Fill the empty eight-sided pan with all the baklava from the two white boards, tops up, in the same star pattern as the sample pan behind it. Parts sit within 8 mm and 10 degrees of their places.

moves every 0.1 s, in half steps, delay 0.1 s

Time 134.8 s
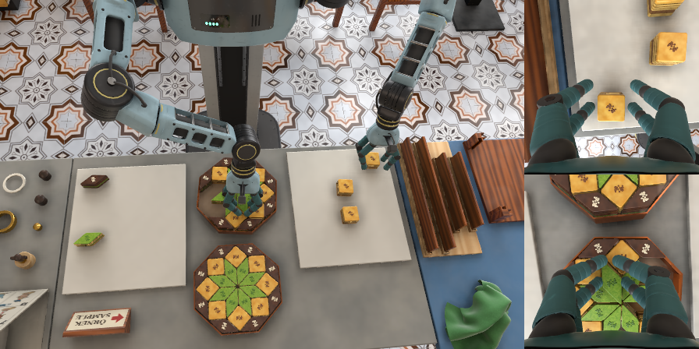C565 R501747337500592461400500501006t519487628i519509627m481521630r481480631e432662366 L596750375500592461400500500045t519531631i519469631m481469631r481531631e617656457

Rt500488503i500516504m500505501r500495501 Lt500497499i500506498m500505499r500495499
Rt500490502i500514503m500505501r500494501 Lt500498499i500506498m500509498r500491498
R498494502m500505501r500494501 L498492502t500497498i500509496m500513496r500487496
R498486502 L498480502i500508498
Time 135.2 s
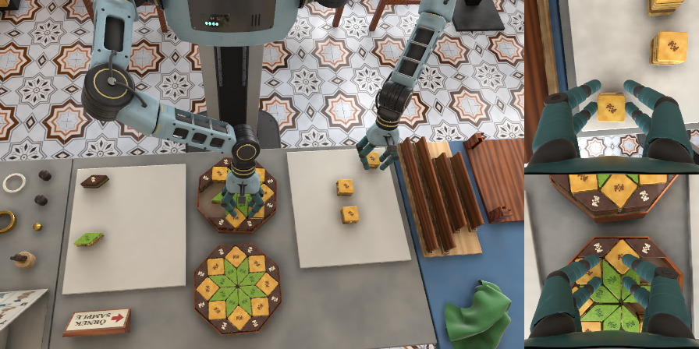C565 R501747337500592461400500501031t519475631i519523631m481524631r481476631e432662366 L596750375500592461400500500028t519523630i519479630m481472631r481527631e617656456

R498472500 L498462502t500497499
R494462500500502500500m500501500r500500499 L494450500
R478466497500504500500m500499500r500501500 L474450495500496500500
R456480492500510500500m500499500 L450458490500492500500
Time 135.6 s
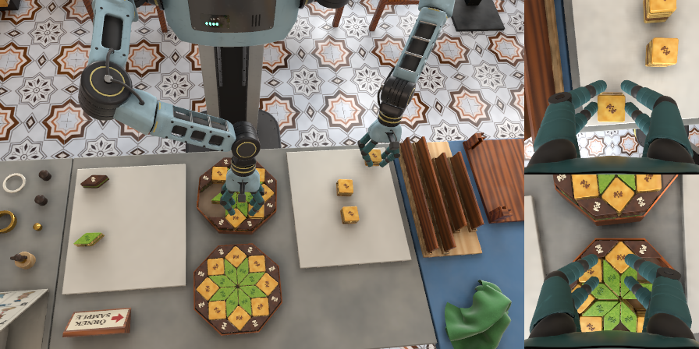C565 R500743337500592461400500501035t519474631i519525631m481527631r481473631e431661366 L595744375500592461400500500017t519519629i519486628m481473631r481527631e616655459

R423490483500516500500 L413470481500484500500
R395494476500520500500 L383480472500478500500
R377496472500524500500 L363488469500474500500
R371496473500526500500 L355492467498472500500
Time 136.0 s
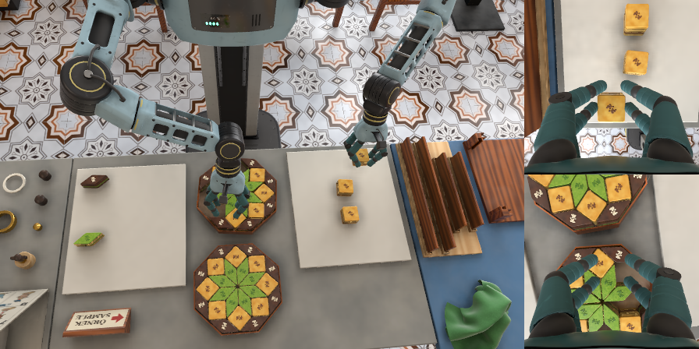C565 R488741334496592461400500509035t519474631i519525631m481526631r481474631e423658366 L582740372504592462400500491017t519519629i519486628m481473631r481527631e618656453

R371498473500526500500 L353492467498472500500e481514319
R371498473500526502500 L353494467498472500500i500499500e457512305
R371498473500526502500 L353494467500472500500
R369498473500526502500 L353496467500472500500
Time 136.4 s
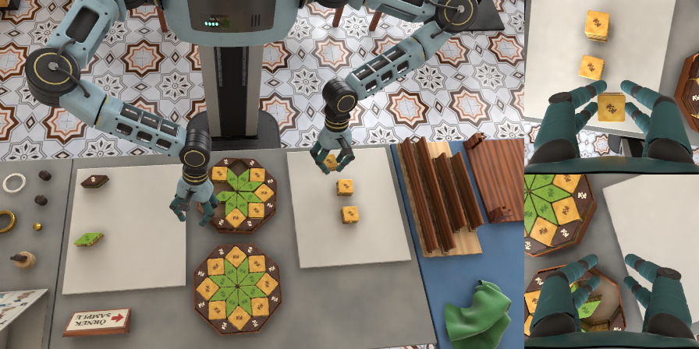C565 R467740329491592462403500524035t519474631i519525631m481526631r481474631e408656370 L559739366510592462403500476017t519519629i519486628m481473631r481527631e616659426

R369500473500526500500 L351496469500472500500
R369500473500528500500 L351496469498472502500
R369502473500528500500e441494538 L349498469498474502500
R371502473500526502500e447492538 L349498469498474502500
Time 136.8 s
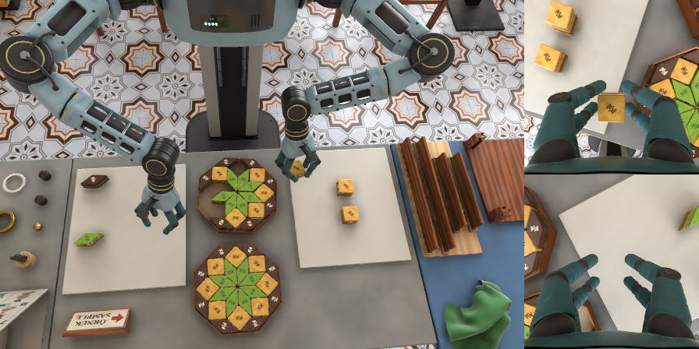C565 R446741324486592464407500538035t519474631i519525631m481526631r481474631e395656376 L535739360516592464408501460018t519519629i519485628m481473631r481527631e600663397

R373502473500526502500 L351500471500474502500
R371502475500526502500 L351500471500472502500
R373504475500526500500 L351500471498472502500
R373504475500526500500 L353500471498474502500
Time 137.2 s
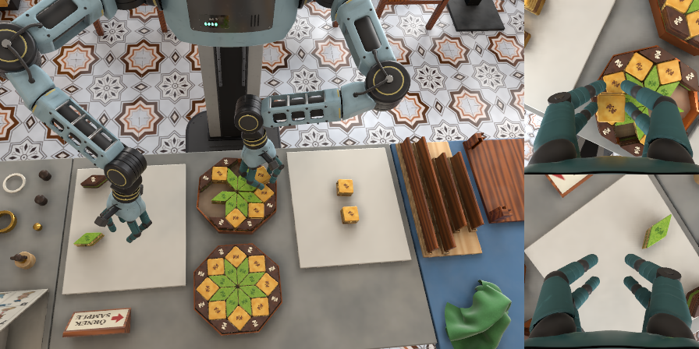C565 R425741319480592467414500551035t519474631i519525631m481526631r481474631e387655383 L511739355521592468416501446018t519519629i519485628m481473631r481527631e577669382

R375504475500526500500 L355502471498474502500
R381504476498526502500 L363502473498476502500
R401504480498522502500 L389502478498480502500
R429502487498516502500 L419502485498486502500
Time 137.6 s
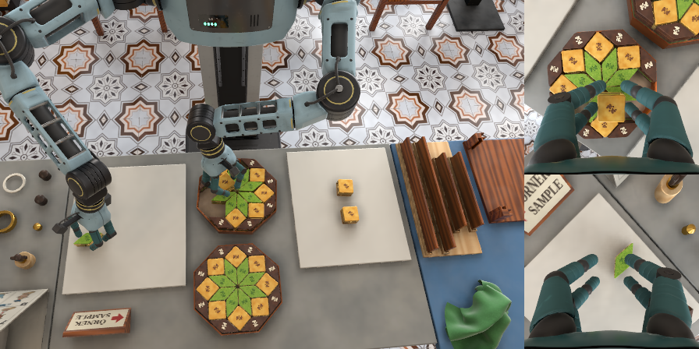C565 R405742315476592470422500563035t519474631i519525631m481526631r481474631e381656388 L488740350526592471425501434018t519519629i519485628m481473631r481527631e551673377

R462500493 L456500492498492502500
R484498499
hold
hold
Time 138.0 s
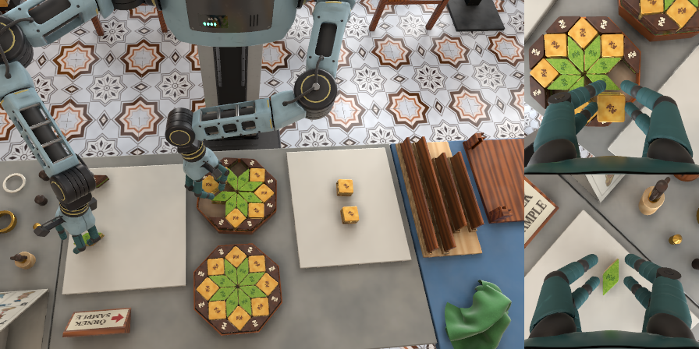C565 R398743313474592471425500567035t519474631i519525631m481526631r481474631e380656389 L480740348527592472428501430018t519519629i519485628m481473631r481527631e539674378

R500498502
hold
hold
hold
R506496504e506496492 L504500502
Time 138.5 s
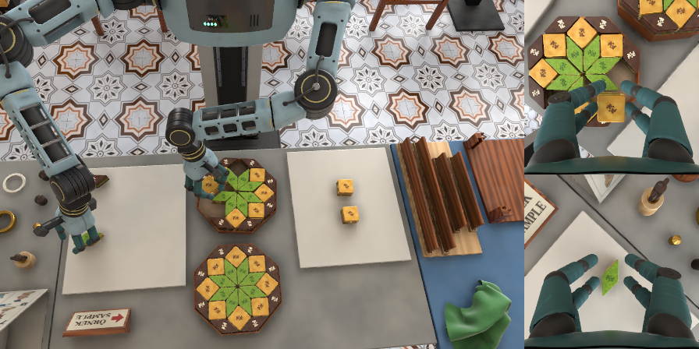C565 R397743313474592471426500567035t519474631i519525631m481526631r481474631e380656389 L480740348527592472428500431018t519519629i519485628m481473631r481527631e539674378

L506500502
hold
L504498502
R502498502
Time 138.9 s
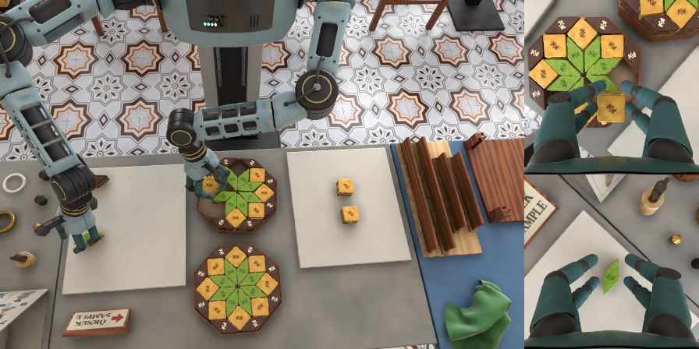C565 R398743313474592471426500567035t519474631i519525631m481526631r481474631e380656389 L481740348527592472428500431018t519519629i519485628m481473631r481527631e540674378

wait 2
R502506502500502500500t500499500i500502500m500501500r500499500 L500504502
R502512500500504500500 L500512502500498500500
R502522500 L500528502
R502526502 L500540502
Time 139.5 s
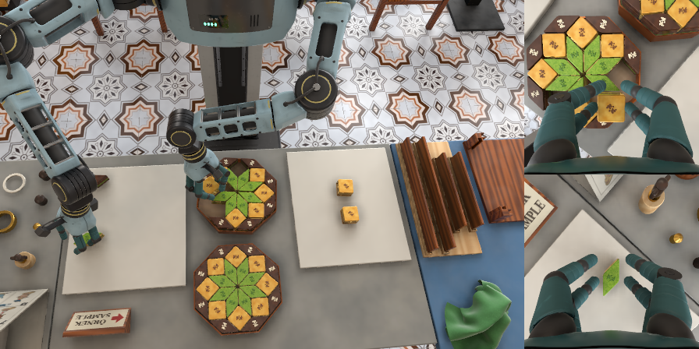C565 R398744313474592471426500568037t519474631i519527631m481526631r481473631e381656389 L481741348527592472428500430018t519519629i519485628m481473631r481527631e539675379

R502526502 L500544502
R500522504 L502538502
R502516502 L502528502
R502510502t500506500i500494500m500493500r500507500 L502516502m500512497r500488497
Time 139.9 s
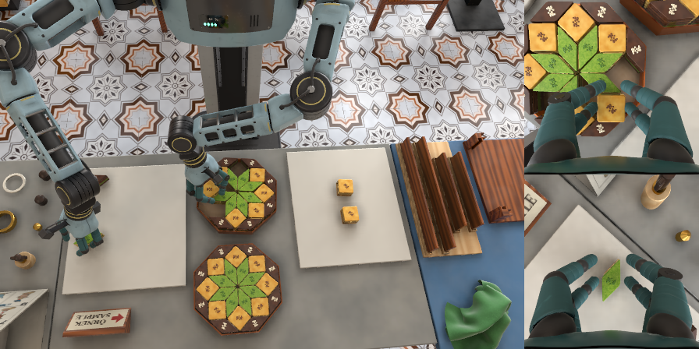C565 R398748313474592471427500568038t519473631i519527631m481527631r481473631e382658387 L480748348528592472429500430018t519519629i519485628m481473631r481527631e538678380

Rt500512500i500488500m500488500r500512500 L502508502t500503501i500496501m500508498r500492498
R502502502i500488500 L502504502t500509502i500488503m500501500r500500499
Rt500502499i500496499m500495498r500505498 Lt500512502i500483503m500495500r500505500
Rt500501498i500495497m500491496r500509496 Lt500510501m500495500r500506500
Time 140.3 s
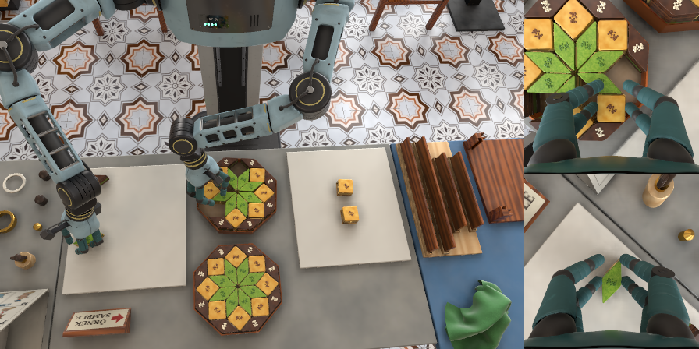C565 R398749313474592471427500568017t519484631i519517631m481521632r481479632e382658387 L480750348527592472429500430029t519524630i519479630m481472631r481528631e537679380

R500492502t500503497i500492496m500487494r500514494 L502492502m500494500r500505500
R500480502 L502484502m500497500r500503500
R502460502i500495498m500487496 L502470502t500501500i500498500m500499500
R506448504500502500500m500487496 L506462502
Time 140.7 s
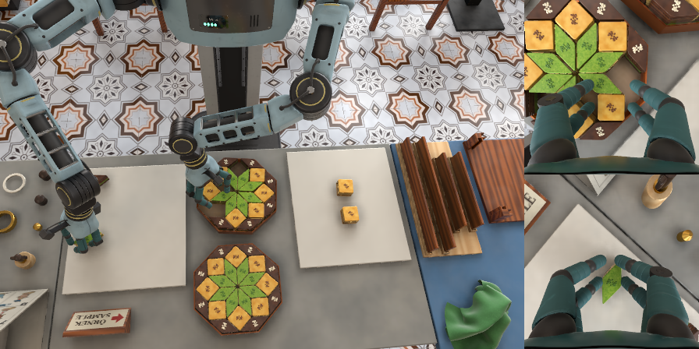C565 R398748313474592471427500568008t519486628i519511628m481520631r481480631e382658387 L480749348527592472428500430047t519532631i519468631m481467631r481533631e538678380

R524448513500506500500 L524462503500506500500
R547456524500514500500 L552468504500512500500
R581470539500522500500e517486479 L588478505500520500500
R610480552502530500500 L620486508500528500500
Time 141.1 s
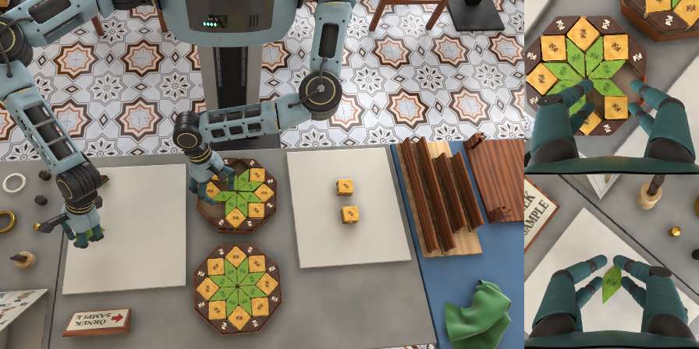C565 R402741315473592472430501571007t519487628i519510627m481520631r481480631e381655389 L485743348526592471426500433048t519532631i519468631m481467631r481533631e542676378

R626488559502536502500 L640492509500532500500
R634492565502538502500 L650494511500534500500
R637496567500538500500 L650494511502536498500
R637496567500538500500 L651496513502536498500
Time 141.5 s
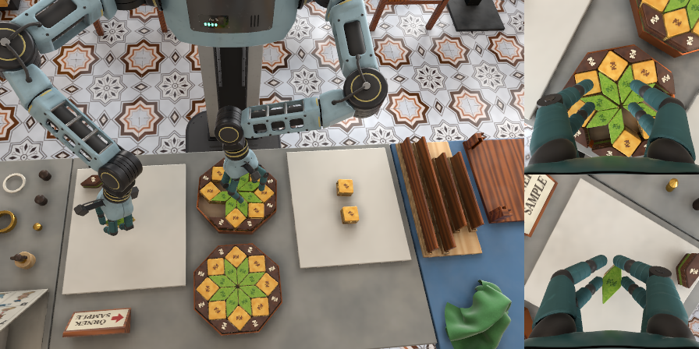C565 R422739324467592478445500583007t519487628i519510627m481520631r481480631e386654383 L506742349520592466415499447048t519532631i519468631m481467631r481533631e565672379

R637498567500538500500e582508445 L650498511502536498500
R639498567502538500500 L651500513502536498500
R639500567502538500500 L650500511502536500500e630460597
R639500567502540500500 L651500513500536500500e620458612
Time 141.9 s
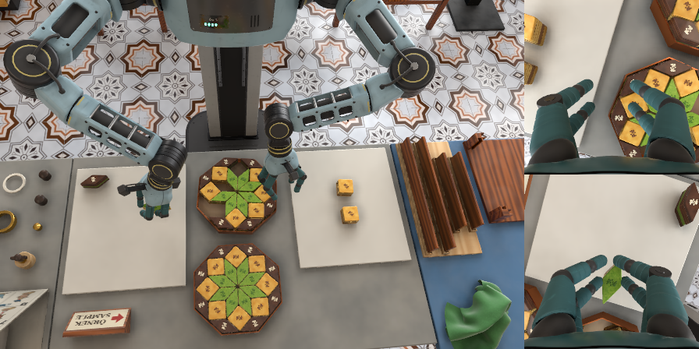C565 R443739335463592485463500593007t519487628i519510627m481520631r481480631e399656374 L530742350513592463406500466048t519532631i519468631m481467631r481533631e590666389

R637502567500540500500 L649502513500534500500
R637504569500538498500 L647502513500534498500
R635504567500538498500 L645504513500534498500
R626504563500536498500 L638506511500534498500
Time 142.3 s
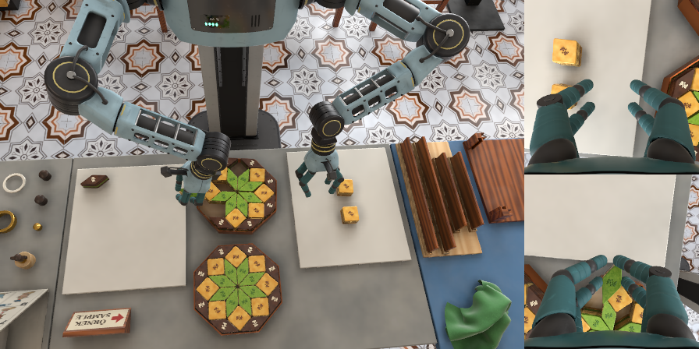C565 R466739346461592494485500599007t519487628i519510627m481520631r481480631e416660368 L555742352505592462401500485048t519532631i519468631m481467631r481533631e608660408

R604504552500528498500 L612504508500528500500
R575504539500520498500 L582504507500520500500
R543502522500512498500 L546500504
hold
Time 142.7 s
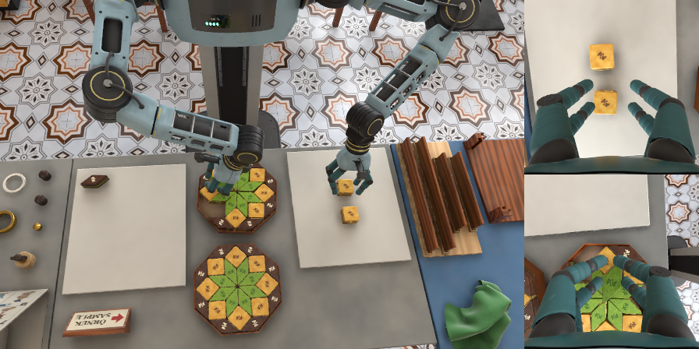C565 R483740354461592500500500600007t519487628i519510627m481520631r481480631e431664366 L572743353499592461400499500048t519532631i519468631m481467631r481533631e616658426

hold
hold
hold
hold
hold
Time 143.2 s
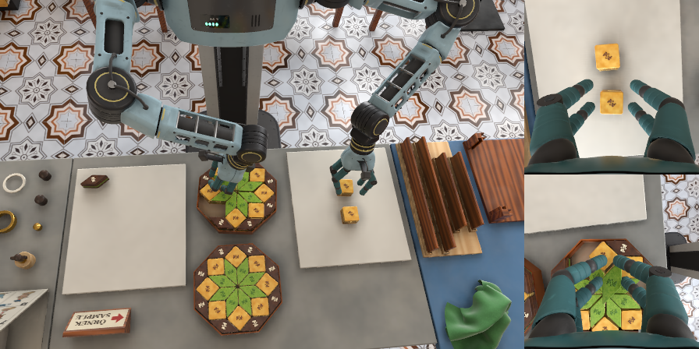C565 R484740354461592501502500600007t519487628i519510627m481520631r481480631e434665367 L574743353499592461400500501048t519532631i519468631m481467631r481533631e617658428

R496500502 L496498502
R494500502 L494498502
hold
hold
hold
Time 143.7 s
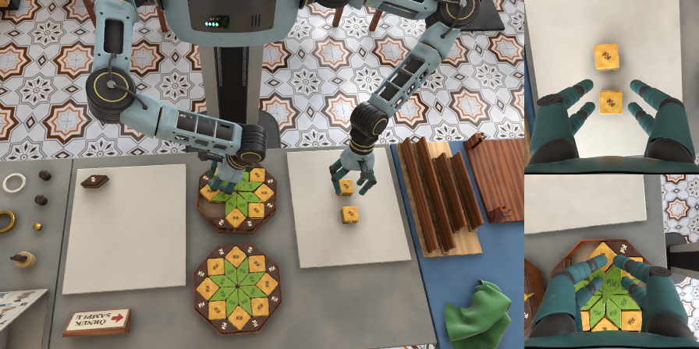C565 R483740354461592501502500600007t519487628i519510627m481520631r481480631e433665367 L574743353499592461400500501048t519532631i519468631m481467631r481533631e617658428

hold
R498506502500502500500 L500506500t500501500i500499500m500499500
R496512502500504500500 L500512498
R496522504 L500522500
R498528502 L498528500
R498528502 L498528502
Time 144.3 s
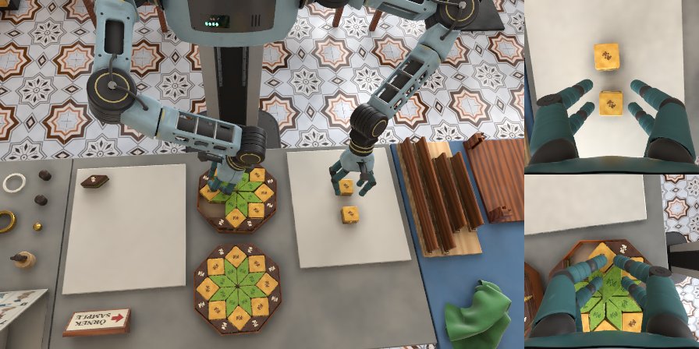C565 R483742355461592501503500600007t519487628i519510627m481520631r481480631e433666367 L574745353499592461400500501050t519533631i519467631m481467631r481533631e616658427

R498524502 L498522502
R498516502 L498514502
R498510502r500513496 L498510502t500494500i500506500m500506500r500494500
R498506502t500497501i500504501m500491497r500508497 L498506502t500488500i500512500m500512500r500488500
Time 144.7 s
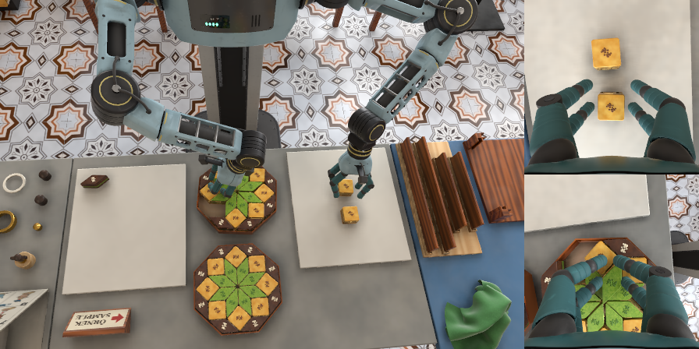C565 R483746355461592501504500600007t519487628i519510627m481520631r481480631e434668367 L574749353499592461400500501050t519533631i519467631m481467631r481533631e616659425

R498504502t500492502i500511503m500499499r500500499
Rt500488503i500515504m500505500r500495500 Lt500497499i500505499m500505499r500495499
R498500502t500490502i500513503m500506500r500495500 Lt500498499i500506498m500509498r500492498
R498494502m500506501r500495501 L498492502t500497498i500509496m500513496r500487496
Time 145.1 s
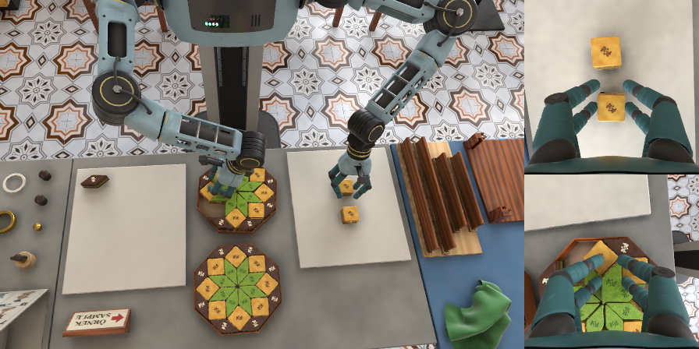C565 R483747355461592501504500600021t519480630i519518629m481522631r481478631e434669367 L574750353499592461400500501029t519522631i519477631m481472631r481527631e616660425

R498484502m500505501r500495501 L498480502i500508497
R498472502m500502500r500498500 L498462502
R494462502 L496450502
R476468503m500499500r500501500 L480450505500494500500i500501500
